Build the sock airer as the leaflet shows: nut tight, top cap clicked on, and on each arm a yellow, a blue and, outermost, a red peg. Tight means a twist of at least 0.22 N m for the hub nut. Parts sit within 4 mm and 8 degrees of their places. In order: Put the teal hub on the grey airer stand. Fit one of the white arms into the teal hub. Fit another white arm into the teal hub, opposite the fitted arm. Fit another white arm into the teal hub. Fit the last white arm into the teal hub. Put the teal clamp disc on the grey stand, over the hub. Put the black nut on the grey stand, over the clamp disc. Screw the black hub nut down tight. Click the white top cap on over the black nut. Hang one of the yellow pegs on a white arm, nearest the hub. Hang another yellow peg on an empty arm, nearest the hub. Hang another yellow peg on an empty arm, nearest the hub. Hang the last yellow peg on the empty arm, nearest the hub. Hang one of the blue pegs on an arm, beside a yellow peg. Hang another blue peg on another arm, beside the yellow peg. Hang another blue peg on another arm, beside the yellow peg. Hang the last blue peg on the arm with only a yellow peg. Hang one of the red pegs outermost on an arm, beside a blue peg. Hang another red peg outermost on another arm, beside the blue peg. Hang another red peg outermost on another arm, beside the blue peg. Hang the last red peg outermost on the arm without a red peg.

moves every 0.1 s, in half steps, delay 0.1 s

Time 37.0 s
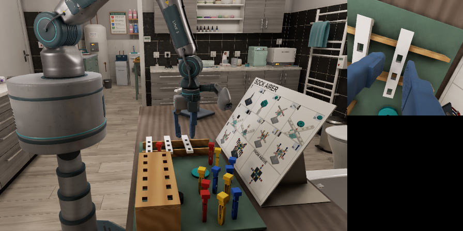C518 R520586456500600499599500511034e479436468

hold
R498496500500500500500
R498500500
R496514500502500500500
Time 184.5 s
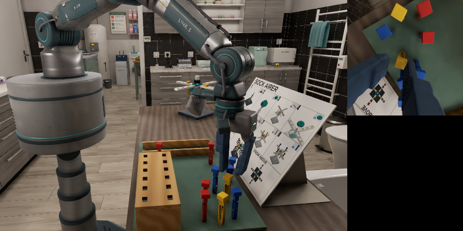C518 R537578381500600500423500563027e473463430

R496530502500504500500
R496528502
R496518500
R496510502
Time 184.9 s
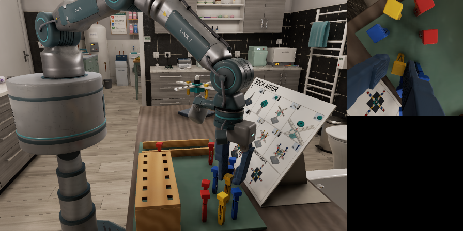C518 R537584381499600500424499565027e474467430

hold
hold
R498496500500500500473
hold
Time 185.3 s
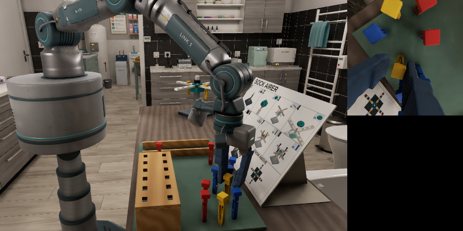C518 R537585381499600500424499565027e474467430

hold
hold
hold
hold
